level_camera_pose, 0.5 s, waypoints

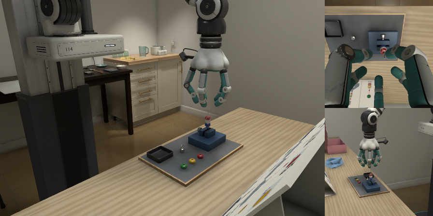R 131 209 676, 0 100 0, 99 0 -17, 49, tips 0 -32 147, 31 -10 147, 19 27 146, -20 27 147, -31 -10 147. Camera 368, -1 33 94, 100 2 0
R533552419500600500599500483049t500500500i500500500m500500500r500500500l500500500

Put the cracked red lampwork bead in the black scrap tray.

R534555422500600500599500483050t500501500r501499500l499500500
